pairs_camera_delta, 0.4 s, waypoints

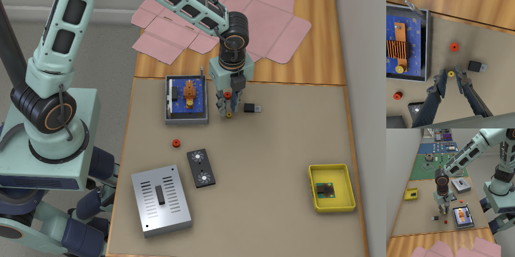R 94 -58 1421, 1 57 82, 92 -33 21, 22. Base. Camera 1176, -1 -57 -82

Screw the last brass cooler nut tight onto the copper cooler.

position x=+0 y=+7 z=+10 rotation rx=+0.0 ry=+0.2 rz=+0.0 grip=-1 | base forward=+0 left=+0 turn_left=+0.0
